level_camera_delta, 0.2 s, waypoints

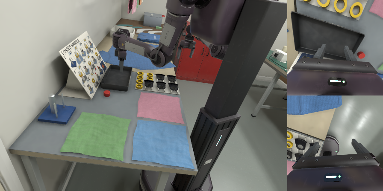R 377 458 1312, 0 100 0, 91 0 42, 110. L -86 496 1066, 0 100 0, 15 0 -99, 62. Base. Camera 606, 7 55 84, 99 -12 0

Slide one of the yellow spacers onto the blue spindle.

R500500500500500500500 L504501499500498500500 B500500500
